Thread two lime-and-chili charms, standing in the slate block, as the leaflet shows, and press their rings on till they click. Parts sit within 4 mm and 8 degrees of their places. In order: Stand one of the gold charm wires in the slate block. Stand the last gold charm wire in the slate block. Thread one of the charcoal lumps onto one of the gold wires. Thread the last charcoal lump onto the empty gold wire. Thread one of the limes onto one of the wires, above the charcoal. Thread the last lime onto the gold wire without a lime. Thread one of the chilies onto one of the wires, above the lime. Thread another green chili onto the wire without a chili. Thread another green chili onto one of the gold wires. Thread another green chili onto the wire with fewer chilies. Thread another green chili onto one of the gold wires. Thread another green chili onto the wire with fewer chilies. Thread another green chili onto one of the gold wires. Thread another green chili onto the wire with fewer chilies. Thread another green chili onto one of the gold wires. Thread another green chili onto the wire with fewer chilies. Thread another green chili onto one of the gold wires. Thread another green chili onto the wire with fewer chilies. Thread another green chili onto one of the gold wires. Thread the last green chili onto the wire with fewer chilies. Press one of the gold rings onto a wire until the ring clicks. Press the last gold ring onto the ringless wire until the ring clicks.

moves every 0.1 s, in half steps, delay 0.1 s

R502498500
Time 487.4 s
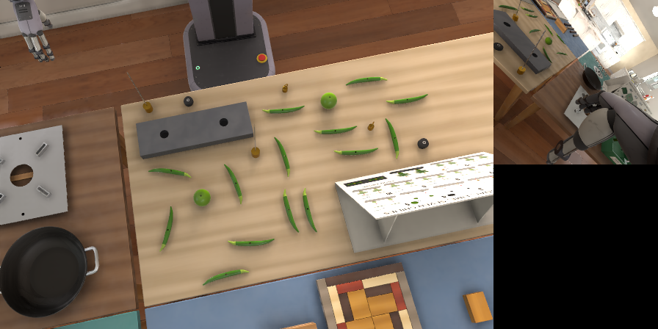C572 R366726410500600500514500401080t513490603i518589604m503590605r489590602e418650464

hold
Ri501500500r500491501
Rm501500500r500464495
Ri502500500m502500500r502447472
Rr502458456
Rr502482465
Rr501497483
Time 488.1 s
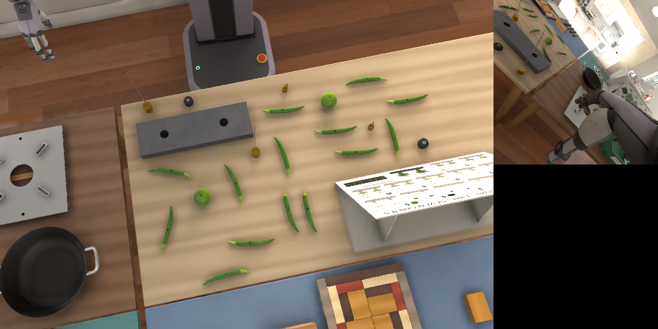C572 R366726410500600500514500401080t513490603i520589604m505590605r491533563e418650464

Rr500499494
Rr500500495
hold
R503500495496502499500
R507502483489506494500
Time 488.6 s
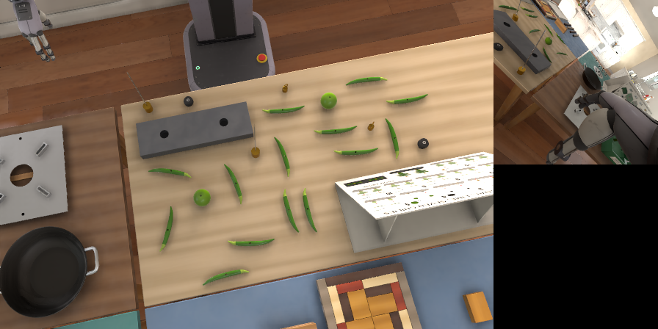C572 R366726410500600500514500401080t513489603i520589604m505590605r491533556e418650464

R513506468480510490500
R518506453473514484500e464496519
R522506439465520479500e452496525
R528502430461528472500e442496533
R536498423458536463500e436500536
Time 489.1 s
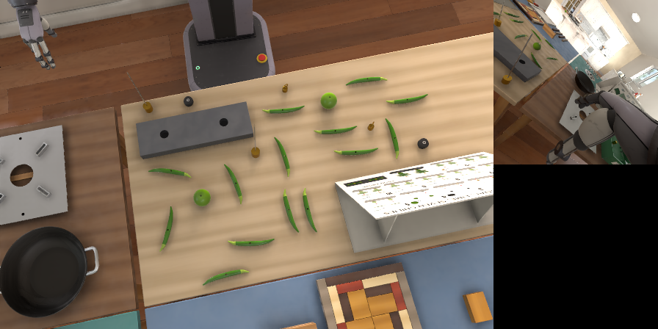C572 R369728401509598484504484401080t513489603i520589604m505590605r492533555e412649467

R547494418460544453500e429502541
R564490413468548447500e422508544
R586490415482544447500e427512540
R603488421500534459500e439516529
R616482429515522474500e456516516
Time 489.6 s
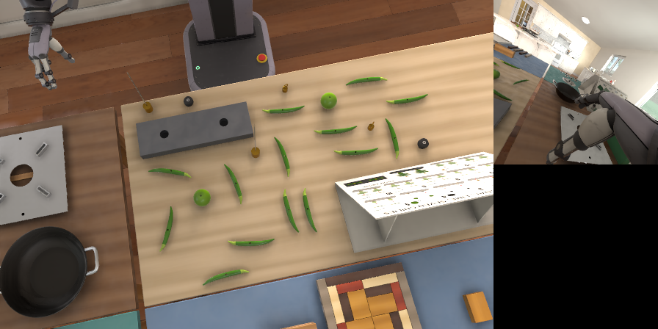C572 R380727384529586458468467411080t513489603i520589604m505590605r492533555e398651474

R618472438524514491500e470514506
R614458447526510501500e476514499
R604442458523508509500e474518497
R590426467520506514500e471522494
R572412478517506516500e465528493
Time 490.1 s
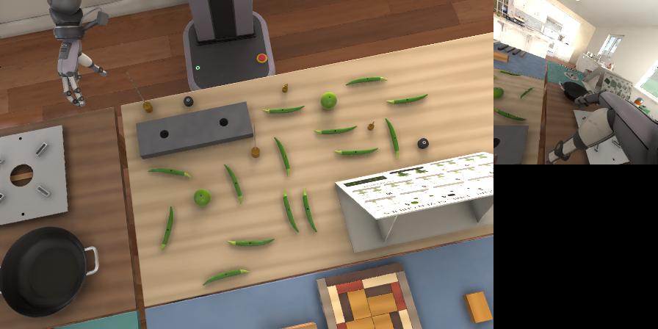C572 R402720372530590469459483411080t513489603i520589604m505590605r492533555e393654475

R551398490515508515500e462530495
R532386504513512515500e462532497
R515380519512516511500e462532498
R498380532513518509500e464530499
R486386542511518504500e465530501
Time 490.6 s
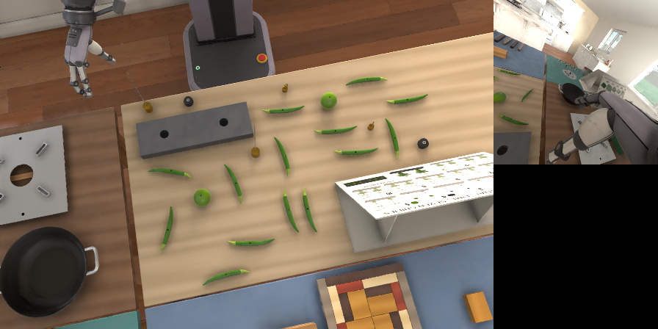C572 R410700372519595476454487412080t513489603i520589604m505590605r492533555e385660474

R474394550512518500500e469528502
R466406557513518498500e473526505
R464418558513516496500e476522506
R464432556511514494500e479520504
R469446551511512494500e483516503
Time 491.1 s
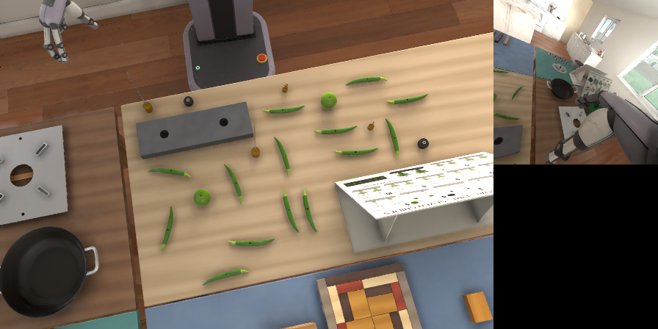C572 R404679383517597482443495418080t513489603i520589604m505590605r492533555e380665475

R475458542509510496500e487512502
R482472531507508497500e491508502
R490482520e496504501
hold
hold
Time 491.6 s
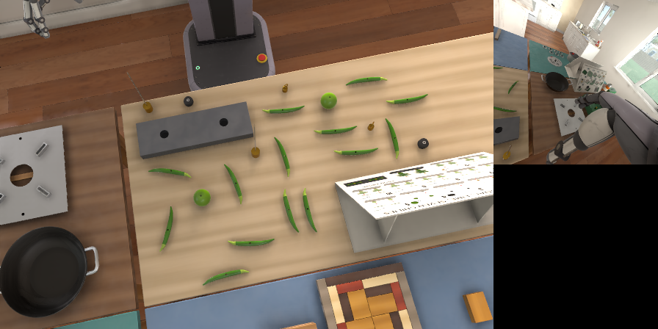C572 R400674388518597485439499421080t513489603i520589604m505590605r492533555e378666475

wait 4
R504498501
hold
hold
R503520507t500507501i500490501m500493500e486518499
R502546511500502500500t500512501i500486501m500488500e469540500
R503582517500504498500t500512501m500488500e452568497
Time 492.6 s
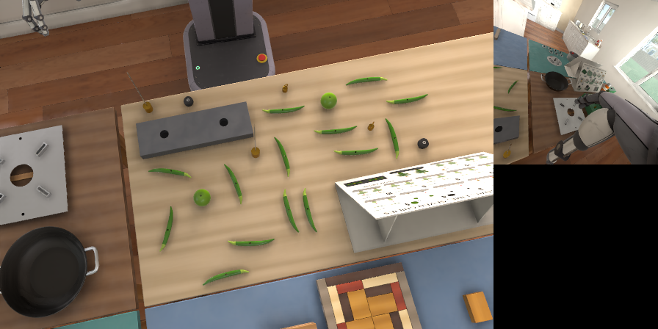C572 R400675389518597485439500421077t513494604i520582605m505585605r492533555e376668475

R504608519500506498500t500505500m500495500e445588497
R510626520498506498500t500502500i501500500e449590502
R514636521498508498500t500510500i500495500m500495500e455584509
R514640523498510498500t500503500i500499500m500497500e460580517
R511644529498510498500t500510500i499495500m500495500
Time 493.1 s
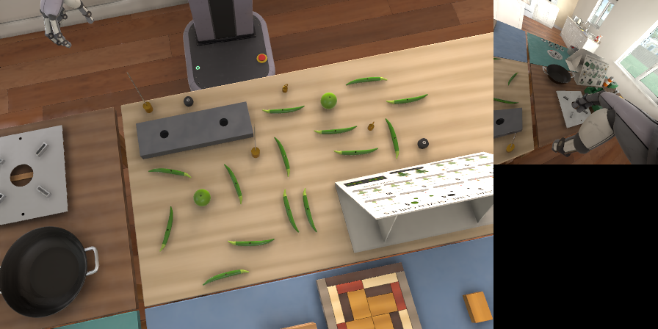C572 R401700393519597484435500424054t513507605i520573605m505574605r492533555e367684476

R506646534498510498500t500497500i500502500m500501500
R501644535498510498500m500501500
R499644535498510498500
R500644533498512498500
R502644529496510497500
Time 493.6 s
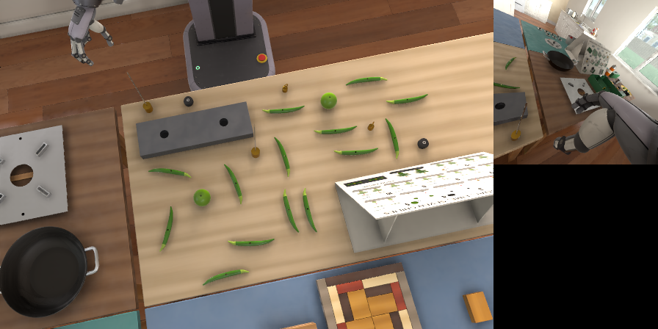C572 R401729399519596481429500429057t513505605i520574605m505575605r492533555e361700481

R507644526496510497500
R513642517498508498500
R519636506498508498500
R526612491
R528584481
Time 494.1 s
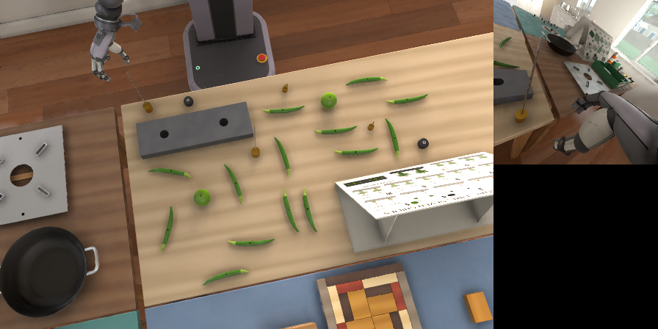C572 R403756401519596478425500434057t513504605i520575605m505575605r492533555e361705481

R522550482
R514524491
hold
hold
hold
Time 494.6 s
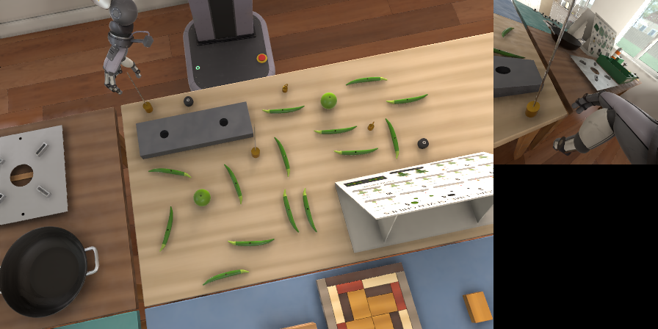C572 R406763399519596478425500434057t513504605i520575605m505575605r492533555e363701476

hold
hold
R513502486t500504500i500495500m500495500
R524506472
R538512454t500504500i500495500m500495500
R548520444500502500500t500504500i500495500m500495500
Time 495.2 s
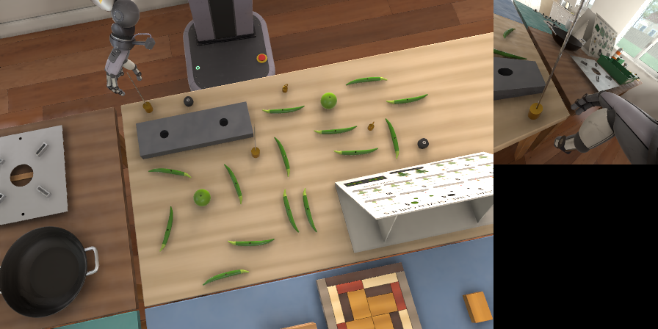C572 R409764396519596478425500434049t513508605i520570605m505570605r492533555e366697470

R550526443t500504500i500495500m500495500
R547532446t500504500i500495500m500495500
R539534459t500504500i500495500m500495500
R528534471t500504500i500495500m500495500
R518528483t500504500i500495500m500495500
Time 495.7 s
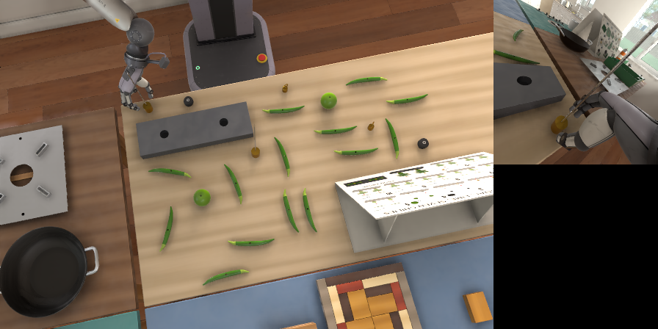C572 R417771386519596478424500435034t513514605i520561605m505561605r492533555e377693456

R507520493t500505500i500495500m500495500
Rt500505500i500495500m500495500
R502504500t500505500i500495500m500495500
Rt500505500i500495500m500495500
R502500500t500505500i500494500m500495500
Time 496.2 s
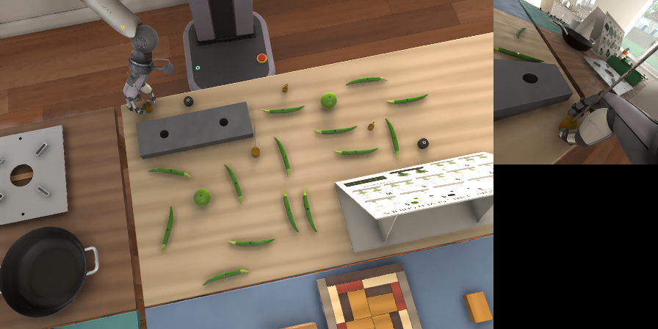C572 R418773385519596478424500435021t513520605i520554605m505554606r492533555e378694454

Rt500501500i500494500m500494500
Ri500494500m500500499
Rt500508498i499498499m500497498
Rt501518495i499495497m500494497r500501498
Rt502524492i498492496m500490496r500500497
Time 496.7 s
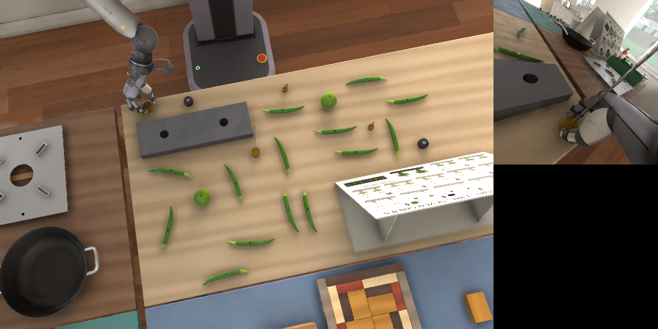C572 R418773385519596478424500435017t513522604i520550605m505553605r491534554e378694454

Rt501518495i498493497m500492497
Rm499491497r500500498
Rr500500498
R500496500r500500498
R500482500
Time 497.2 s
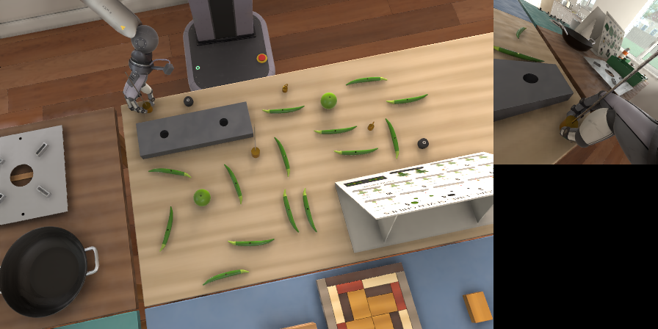C572 R418773385519596478424500435016t513522604i519551605m505553606r492534551e378694454

R499464496500498500500r500500498
R495446485500486500500
R491434472500470500500
R490434459500452500500t501518495i499492498m500491496r500501498
R493440452500436500500t501520494i499491497m500490495
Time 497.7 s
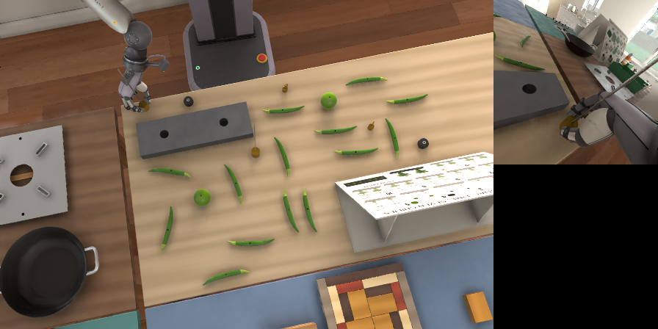C572 R417764381522596481433501426016t513523604i519551605m504553606r492534549e375691458

R500452447498426500500t501522492i499489496m500489494
R513464445498420500500t501523492m500488495r500501499
R525476446498418500500
R535484446498418500500m500488495r500501499e522506470
R542492445496422501500e529522457
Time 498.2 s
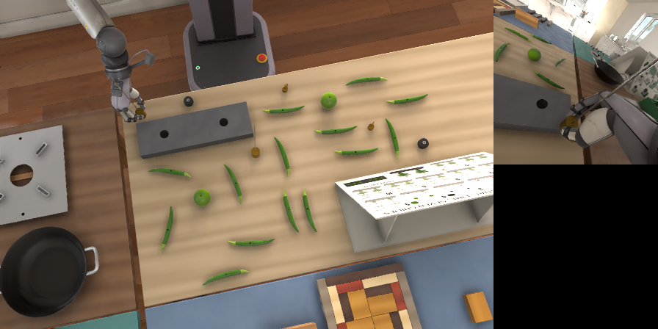C572 R419758371529596496480502402016t513523604i521550605m505553606r491536547e376690458

R543500445496428499500
R541506449496442499500
R535508456498456500500
R524506470498474500500
R515502485498486500500
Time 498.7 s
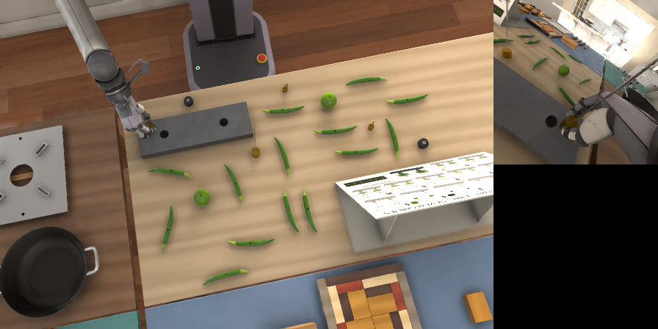C572 R426759362529596506517501401016t513523604i521550605m505553606r491536546e382697449

hold
hold
R502498502
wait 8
R504498503
R507500505t503522492
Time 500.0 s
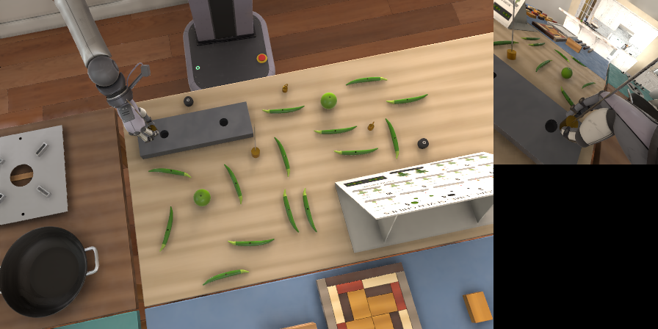C572 R427759361529596506519500402016t513523604i521550605m505553606r491536546e383698448

R511502506
R513504505498500502500
R515504505
R515504505
R515504505
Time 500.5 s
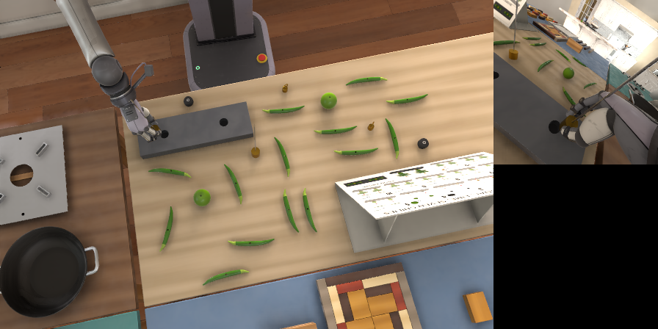C572 R429760362528596505519499402015t513523604i521550605m505553606r491536546e384697448

R515504505500500502500
R515506505
R513506505498500502500
R513508505498500502500
R509508504
